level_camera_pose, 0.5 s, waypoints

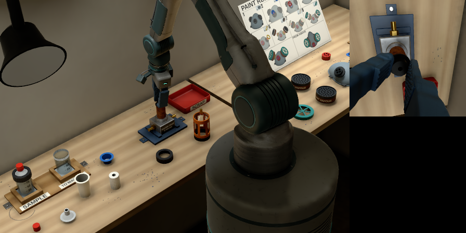R -121 1148 1646, -7 98 17, -34 -19 92, 23. Base. Camera 1279, -3 60 80, 100 6 0
R470787662493598517466481592023 B500500500

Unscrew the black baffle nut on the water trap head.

R469787661488598514436482574013
